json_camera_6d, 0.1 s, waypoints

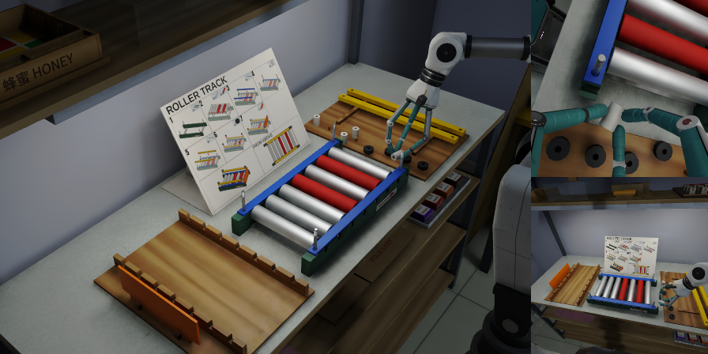R 351 -69 1599, -33 85 42, -61 -53 59, 17, tips 0 -23 201, 8 5 200, -12 6 200. Base. Camera 1815, -1 -79 -61
{"arm": {"position": [0.351, -0.069, 1.599], "rotation": [-0.720, 0.060, -0.692, -0.610, -0.531, 0.588], "gripper": 0.017, "thumb": [0.000, -0.023, 0.201], "index": [0.008, 0.005, 0.200], "middle": [-0.012, 0.006, 0.200]}, "base": [0.000, 0.000, 0.000]}

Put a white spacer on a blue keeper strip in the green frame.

{"arm": {"position": [0.338, -0.080, 1.599], "rotation": [-0.834, -0.132, -0.536, -0.401, -0.522, 0.753], "gripper": 0.013, "thumb": [0.000, -0.019, 0.200], "index": [0.007, 0.001, 0.199], "middle": [-0.012, 0.004, 0.199]}, "base": [0.000, 0.000, 0.000]}
